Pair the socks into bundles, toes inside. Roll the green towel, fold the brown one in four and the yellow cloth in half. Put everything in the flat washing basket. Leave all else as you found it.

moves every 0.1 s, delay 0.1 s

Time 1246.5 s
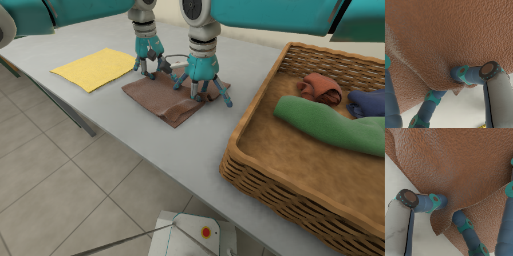C552 R504566333500600501546499589008t500488619i586500617m500509618r413500616e554501282 L467566362500600500455500411007t500512619i589500615m500491618r413500617e429506300 E509552

Rt500514493m500482489r506500503 Lt500488494m500515491
R500500500i497500502r506500503 Lt500488494i495500503m500516490
Rt500516491i495500503m500479486r505500503 L499500499t500486492i495500503m500520487r503500502
Rt500517489m500477484r505500502 Lt500484490i494500503m500523484r504500502
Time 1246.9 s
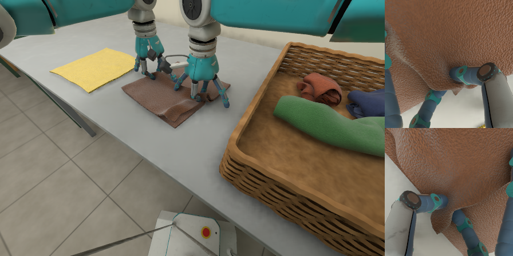C552 R504566333500600501546499589006t500490620i584500618m500509619r420500620e554501282 L467566362500600500455500411005t500510619i585500617m500492618r415500618e429506301 E509552

Rt500518488i497500502m500476482r504500502 Lt500483489i495500503m500524483
Ri497500501m500475481 Li495500503m500524482
R501500499t500518487i498500501 Lt500482488i494500503r503500501
Li495500503r504500502
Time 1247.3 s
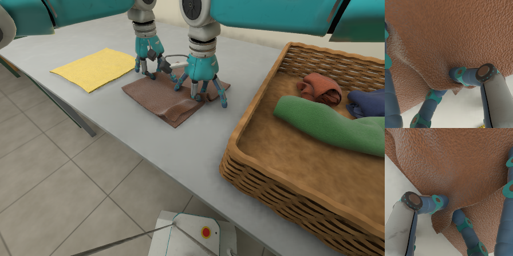C552 R504566333500600501545499589005t500490620i582500619m500509619r424500622e554501282 L467566362500600500455500411004t500509620i584500618m500492619r420500620e429506301 E509552

Ri496500502 Lr504500502
Li495500503
Li496500502m500525481r502500501
Ri496500502
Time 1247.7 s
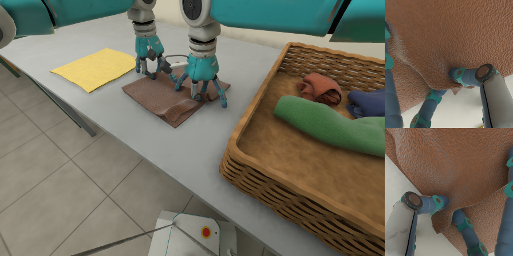C552 R504566333500600501545499589005t500491620i581500619m500509619r425500622e554501282 L467566362500600500455500411004t500509620i583500619m500492619r424500622e429506301 E509552

hold
Li495500502
Ri496500502 Li495500503
L499500499i494500503
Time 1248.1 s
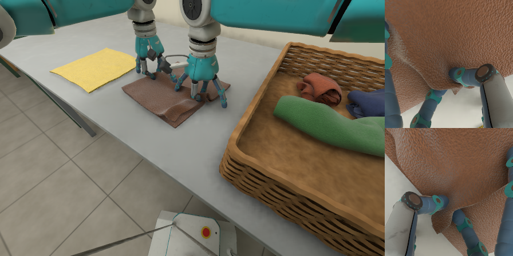C552 R504566333500600501545499589005t500491620i581500619m500509619r425500622e554501282 L467566362500600500455500411004t500509620i582500618m500492619r424500622e429506301 E509552

R501495499 L499496499
R501490499 L499491499i495500502
R500488499i496500502 L499488500i495500502
R500487499 L499487500i496500502
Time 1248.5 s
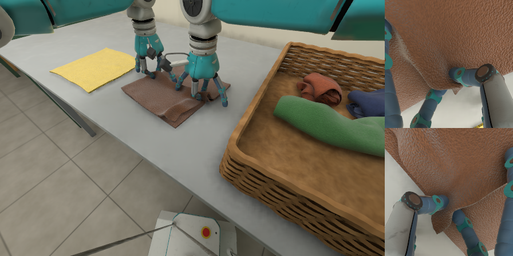C552 R504564333500600501546499589005t500491620i578500621m500509619r425500622e556500282 L467564361500600500455500411004t500509620i579500620m500492619r424500622e428506301 E509552

R500486499 L500486500
R500487500i498500501 L500486499
R500487500 L500487499
R500487499 L500487499
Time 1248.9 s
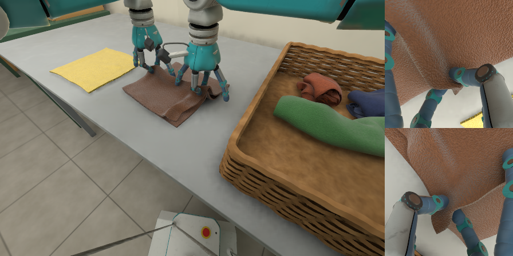C552 R504559333500600501546499589005t500491620i577500621m500509619r425500622e557499283 L467559362500600500455500411004t500509620i577500621m500492619r424500622e427505301 E509552

R500487499 L500486500
R500488499 L500487500
R500492499 L500492499
hold
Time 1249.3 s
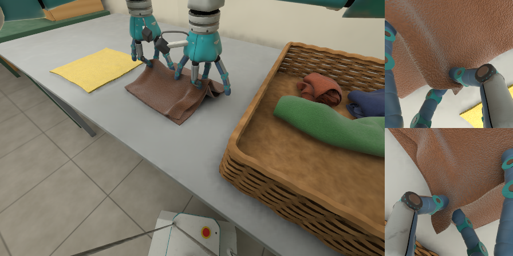C552 R504554333500600501546499589005t500491620i577500622m500509619r425500622e558498284 L467554362500600500455500411004t500509620i576500622m500492619r424500622e426503302 E509552

R500498499
hold
hold
R499495499 L500495499
R499489499e498495498 L500489499e500493499
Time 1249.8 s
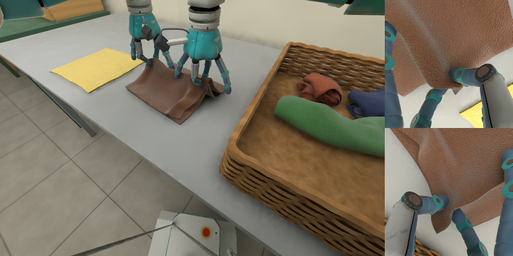C552 R504553333501600501546499589005t500490620i576500622m500509619r425500622e558497284 L467553361500600500455499411004t500509620i576500622m500492619r424500622e426503302 E509552

R500482499e496490496 L500481500e502485498
R500477499e496486495 L500476499e503481498
R500473498e496484496 L500473499e502481498
R500475499e497484497 L500475499e501481499
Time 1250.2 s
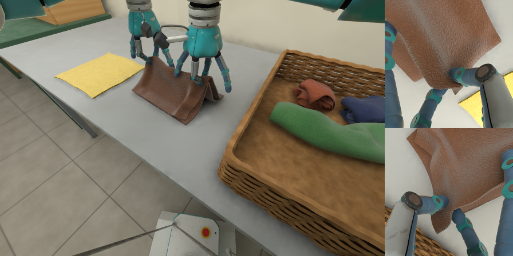C552 R504552333500600501546499589005t500490620i576500622m500509619r425500622e556499283 L467552362500600500455500411004t500509620i576500622m500492619r424500622e427504302 E509552

R500478499e497484497 L500478499e501482499
R500481499e497484497 L500480499e501482498
R500480499e497483497 L500480499e502482498
R500479499e497483497 L500479499e502481499
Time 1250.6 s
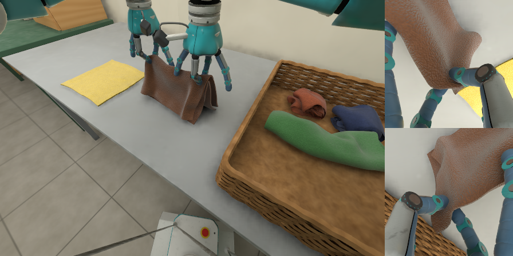C552 R504552333500600501546499589005t500490620i576500622m500509619r425500622e555501282 L467552362500600500455500411004t500509620i576500622m500492619r424500622e427504301 E509552

R500478499e497483497 L500478499e501481499
R500479499e497483497 L500478499e501481499
R500480498e497483497 L500479499e501481499
R500478499e497483497 L500478499e501481499
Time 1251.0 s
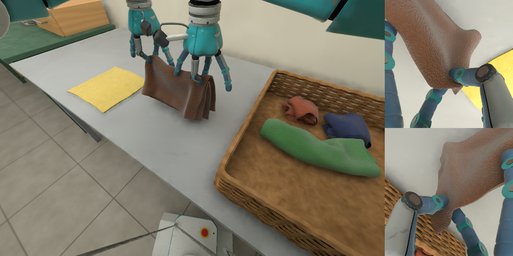C552 R504552333501600501546499589005t500490620i576500622m500509619r425500622e554503281 L467552362500600500455500411004t500509620i576500622m500492619r424500622e428505301 E509552

R500478499e496483497 L500479499e501482499
R500479499e496483497 L499479499e502482498
R500481499e495483496 L499481499e502482498
R500485499e495485495 L500485499e503484498
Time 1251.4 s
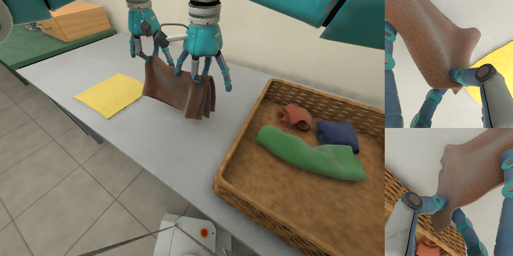C552 R504552333500600501545499589005t500490620i576500622m500509619r425500622e553505280 L467552362500600500455500411004t500509620i576500622m500492619r424500622e429506301 E509552

R500491498e495493496 L500491499e502491498
Re497500497 Le501498499
hold
R500498500500500500500
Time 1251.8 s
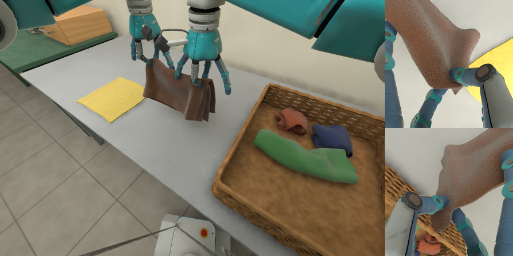C552 R504554333501600501546499589005t500490620i576500622m500509619r425500622e551506278 L467554362500600500455500411004t500509620i576500622m500492619r424500622e430506300 E509552

Lm500525480
hold
L500498499
hold
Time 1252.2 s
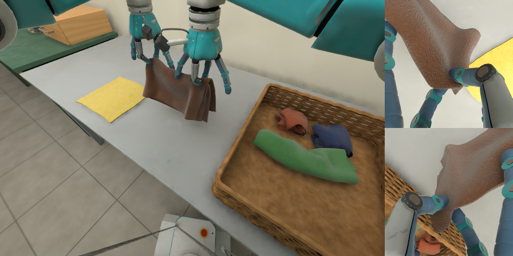C552 R504554333500600500546499589005t500490620i576500622m500509619r425500622e551505278 L467554362500600500455500411004t500509620i576500622m500492619r424500622e430506300 E509552

R501496498500499500500 L501497497
R505491497500496500500 L502491492501497500500
R509487496500494500500 L504486488501494500500
R511485495500493500500 L505485487500493500500
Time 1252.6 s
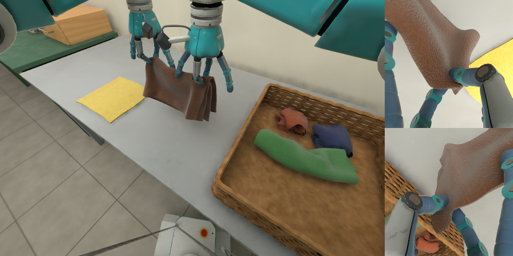C552 R506551332500600500541499591005t500490620i576500622m500509619r425500622e554506278 L468551359500600501458500409004t500509620i576500622m500492619r424500622e428508299 E509552

R511484495500493500500 L506485486500493500500
R511484495500493500500 L506485486500493500500
R510485495499493500500 L505485486500493500500
R510485495499493500500 L505485486500493500500e496501499
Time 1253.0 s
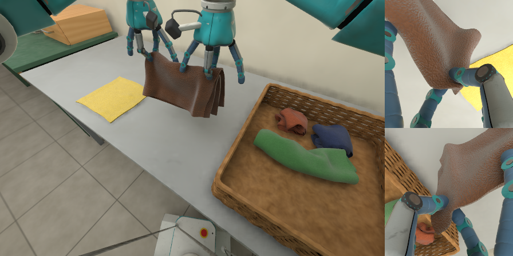C552 R511545331500600500531500595005t500490620i576500622m500508619r425500622e559507279 L470545354500600501468500405004t500509620i576500622m500492619r424500622e428510297 E509552

R510484496500493500500 L505484487500493499500e493497502
R511485496500493500500e515495504 L505484487500493500500e492496503
R510485495500493500500e518491506 L505485486500493500500e493496503
R511484495500493500500e519489507 L505485487500493500500e493495503
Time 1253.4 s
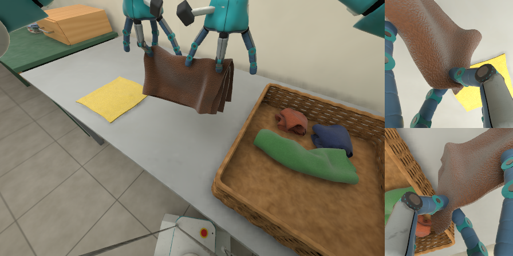C552 R515539329500600500521500598005t500490620i576500622m500508619r425500622e566505280 L472539348500600501478501402003t500509620i576500622m500492619r424500622e425508298 E509552

R510484496500493500500e519488506 L505485487500493500500e493494504
R510485496500493500500e518487506 L505485486500493500500e494494504
R509487496499494500500e516488505 L504486488500494500500e495494503
R505491497 L502491493500496500500e497496502
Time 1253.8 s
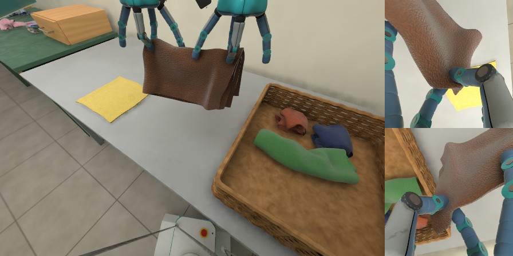C552 R519533328500600500511500599005t500490620i576500622m500508619r425500622e573499283 L475533343500600501488501401003t500509620i576500622m500492619r424500622e422506300 E509552

R502496498500499500500 L500496497
hold
L500499499
hold
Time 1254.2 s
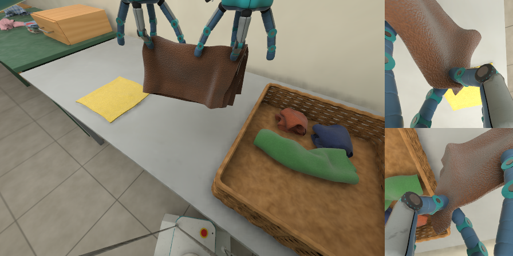C552 R520533328500600500510500599005t500490620i576500622m500508619r425500622e574499283 L475533342500600501489501401003t500509620i576500622m500492619r424500622e422505300 E509552

hold
hold
L500499499
hold
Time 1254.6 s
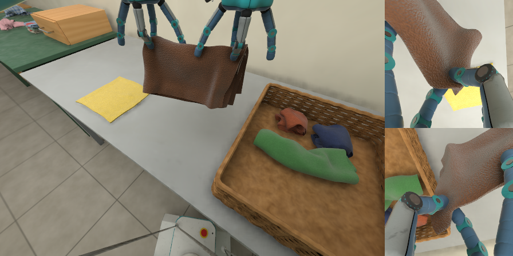C552 R520533328500600500510500599004t500490620i576500622m500508619r425500622e574499283 L475533342500600501489501401003t500509620i576500622m500492619r424500622e422505300 E509552

hold
L500498499
hold
hold
